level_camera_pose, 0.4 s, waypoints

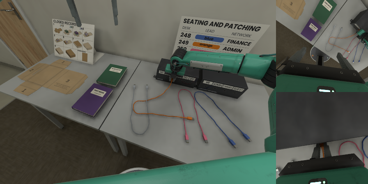R 232 530 582, 9 96 25, 94 0 -34, 13. L -134 130 426, 0 100 0, 99 0 12, 110. Base. Camera 583, 0 75 66, 100 0 0
R558632395509596525594500466013 L466532357500600500599500512110 B500500500

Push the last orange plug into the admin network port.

R557631394508597524594501466027 L466533357500600500599500512110
